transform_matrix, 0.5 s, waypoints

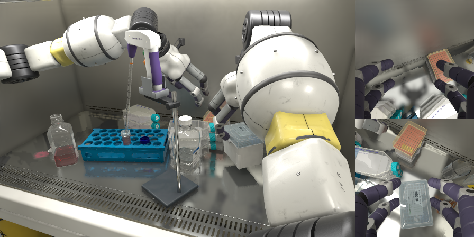R 900 144 145, 27 38 -88, 87 -49 5, 69, tips 30 -47 234, 29 47 235, -29 52 235, -29 -52 235. L 921 434 175, 57 12 -81, 20 -98 0, 112, tips 29 69 235, 29 -68 234, -29 -69 234, -29 69 234. Camera 322 -328 501, 53 74 -41, 80 -60 -5
right matrix: 0.412 0.870 0.269 0.900 0.785 -0.489 0.380 0.144 0.463 0.054 -0.885 0.145; gripper: 0.069; thumb: 0.030 -0.047 0.234; index: 0.029 0.047 0.235; middle: -0.029 0.052 0.235; ring: -0.029 -0.052 0.235
left matrix: 0.794 0.202 0.574 0.921 0.163 -0.979 0.119 0.434 0.586 -0.001 -0.810 0.175; gripper: 0.112; thumb: 0.029 0.069 0.235; index: 0.029 -0.068 0.234; middle: -0.029 -0.069 0.234; ring: -0.029 0.069 0.234

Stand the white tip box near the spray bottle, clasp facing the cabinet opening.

right matrix: 0.110 0.991 0.077 0.843 0.887 -0.132 0.443 0.087 0.449 0.019 -0.893 0.136; thumb: 0.030 -0.048 0.234; index: 0.029 0.047 0.234; middle: -0.029 0.026 0.229; ring: -0.029 -0.026 0.229
left matrix: 0.794 0.203 0.573 0.921 0.163 -0.979 0.121 0.434 0.586 -0.003 -0.811 0.175; index: 0.029 -0.069 0.234; ring: -0.029 0.069 0.235
